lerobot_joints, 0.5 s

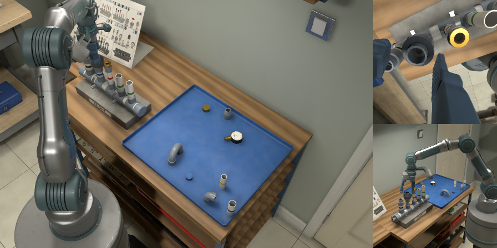R joints -40 28 84 0 68 -99, 480 382 241, 0 0 -100, -65 -76 0, 65. Torso joints 96. Base. Camera -138 -607 1209, 48 40 -78, 65 -76 1
{"j1.pos": -40.3, "j2.pos": 27.7, "j3.pos": 84.1, "j4.pos": 0.2, "j5.pos": 67.8, "j6.pos": -99.2, "grip.pos": 72, "t1.pos": 96.0, "forward.pos": 0.0, "left.pos": 0.0, "turn_left.pos": 0.0}

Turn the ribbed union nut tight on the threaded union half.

{"j1.pos": -38.0, "j2.pos": 30.6, "j3.pos": 79.3, "j4.pos": 0.1, "j5.pos": 69.9, "j6.pos": -159.1, "grip.pos": 72, "t1.pos": 96.0, "forward.pos": 0.0, "left.pos": 0.0, "turn_left.pos": 0.0}
